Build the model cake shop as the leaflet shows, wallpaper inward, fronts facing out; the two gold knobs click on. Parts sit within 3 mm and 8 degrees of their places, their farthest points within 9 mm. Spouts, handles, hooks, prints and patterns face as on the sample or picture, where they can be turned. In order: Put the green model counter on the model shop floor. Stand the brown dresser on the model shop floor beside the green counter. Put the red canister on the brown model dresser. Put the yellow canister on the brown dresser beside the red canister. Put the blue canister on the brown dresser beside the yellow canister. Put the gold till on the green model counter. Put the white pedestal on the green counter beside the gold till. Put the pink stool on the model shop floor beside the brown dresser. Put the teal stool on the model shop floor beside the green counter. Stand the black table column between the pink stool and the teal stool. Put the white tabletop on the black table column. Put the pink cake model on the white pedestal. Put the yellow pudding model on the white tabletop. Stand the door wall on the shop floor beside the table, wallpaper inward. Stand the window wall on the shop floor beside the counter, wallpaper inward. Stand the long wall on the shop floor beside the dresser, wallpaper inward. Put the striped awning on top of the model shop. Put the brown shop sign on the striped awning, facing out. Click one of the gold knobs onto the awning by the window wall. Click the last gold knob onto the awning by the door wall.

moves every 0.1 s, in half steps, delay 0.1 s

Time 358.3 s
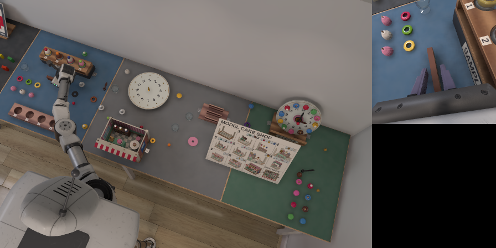C570 R327909462446581521536500593029e377840364

hold
R498498501500500500495
hold
hold
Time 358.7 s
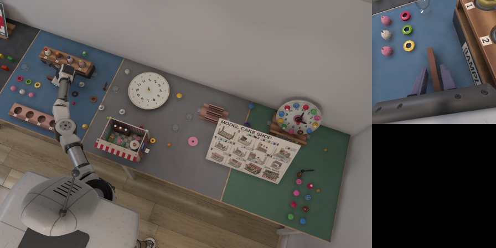C570 R327908462446581521536500593029e377840364

hold
R502500499500500500495
hold
R500500500500500500495
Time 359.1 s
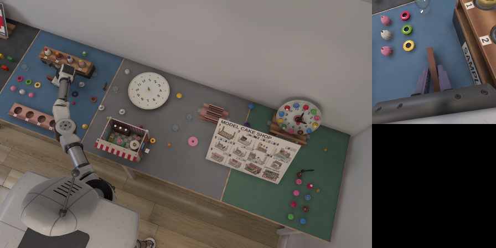C570 R328909462446581521536500593019e377840364

hold
R500500500500500500495
hold
hold
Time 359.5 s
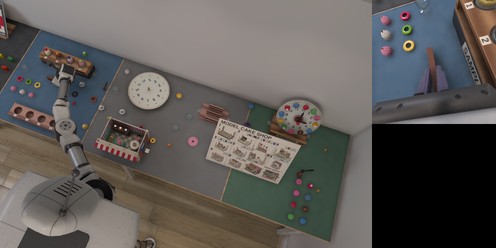C570 R328909462446581521536500593012e377840364

hold
R500480500500500500496
R503456497500496500500
R510438484500488500500
R522434472500478500500e478444486
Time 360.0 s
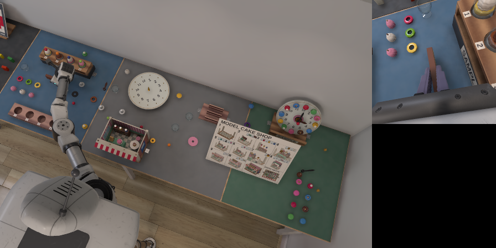C570 R328903461445581520534500594012e375838363

R532438459500468500500
R537448452500462500500
R540460448499460498500
R542466448499458498500
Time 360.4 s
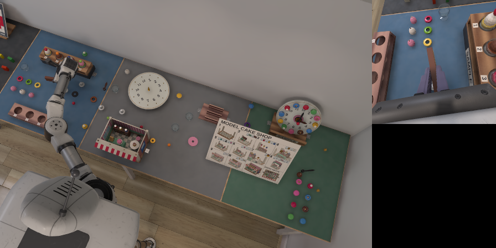C570 R335891453442581508512499599012e371827360

R543470449499458498500
R543474449498458501500
R543476449498460501500
R544480448499460498500e502482499
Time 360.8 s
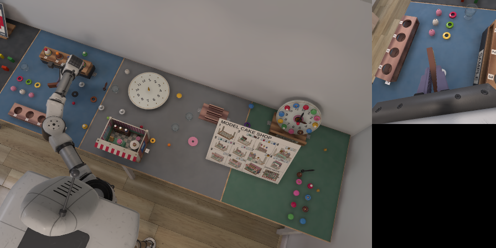C570 R343884442442581490482499598012e370822359

R544482448499458498500
R543482449500458500500
R544484448498460501500
R544484448499460498500e498480496
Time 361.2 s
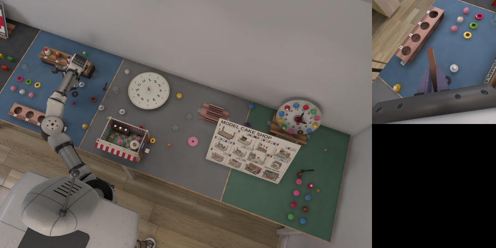C570 R352880431447581475455499589012e370819359

R545484450499458498500e505466497
R545484450499458498500e507460497
R545488450499458498500e506460495
R545488450499460498500e498470492
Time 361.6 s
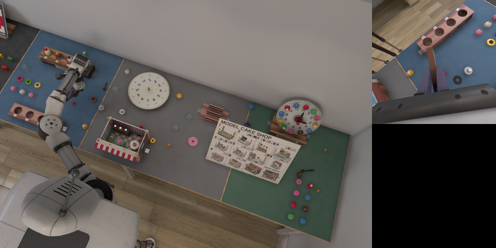C570 R361877421457581460432500573012e370813358

R545488450500460500500e492478488
R546490452500458500500e489484485
R546490452499458498500e491478486
R547488454499460498500e492472484
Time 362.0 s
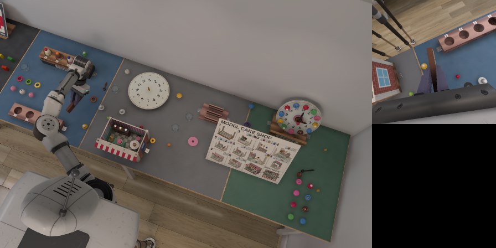C570 R371874410470581450413500550012e369808355

R547488454499460498500e488476479
R549490453499458498500e483482477
R547492454499458498500
R547492454500460500500
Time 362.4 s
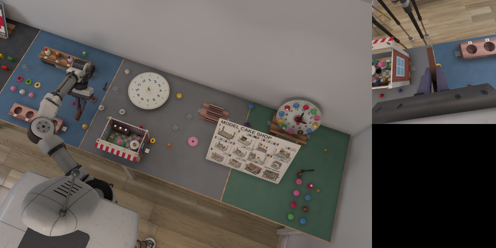C570 R380872400487581443403500523012e366803351

R547492454500460500500
R548492456499460498500
R546492457499460498500
R546492457499460498500e471494461
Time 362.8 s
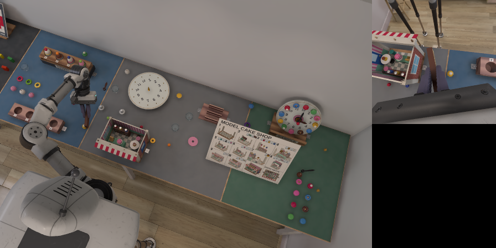C570 R390870391503581441400500495012e361800344

R546494457499460498500e463510458
R546494457499460498500e462514456
R547494458500458500500e460520452
R547494458500458500500e462520451
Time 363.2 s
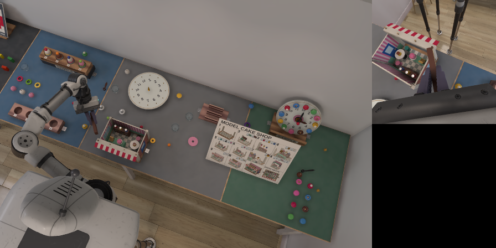C570 R400869382520581445406500466012e354800336

R547496458499460498500e461526450
R546496457499460498500e466524450
R545496459499460498500e469522448
R545496459498460501500e472522449
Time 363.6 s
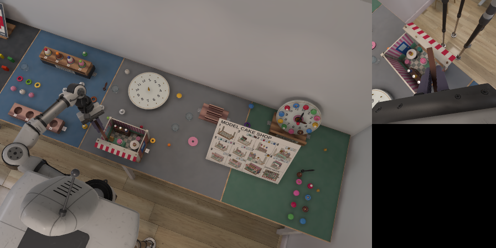C570 R410868373535581453420500440012e347805325

R545498459498460501500e471528447
R545498459500460500500
R543498460501460497500
R541500461499462498500
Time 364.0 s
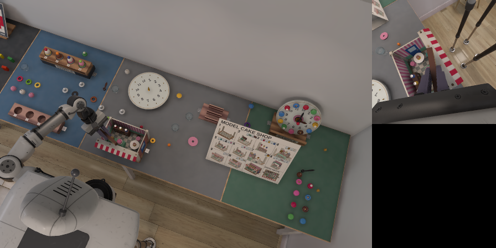C570 R419867364547581465440500420012e341809314

R539502464500464500500
R533506471500470500500
R523512478500478500500
R514516487499486498500
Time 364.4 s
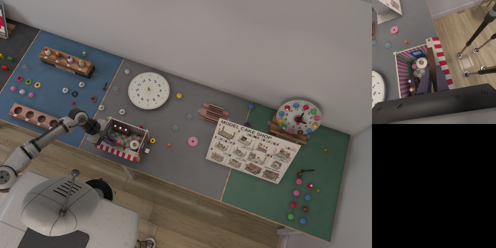C570 R427868357554581477461500408012e339806303

R506512493
R502504499500498500500
R500500500
hold
